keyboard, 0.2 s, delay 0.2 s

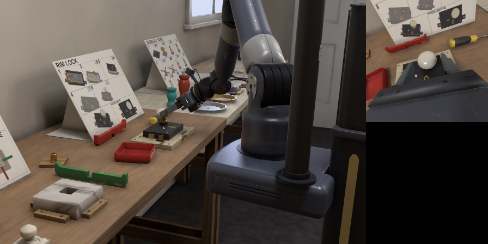R -45 412 1601, -79 55 29, 34 0 94, 72. Base. Camera 1266, 1 27 96, 100 -2 0

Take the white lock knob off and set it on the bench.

> a2 f2 w1
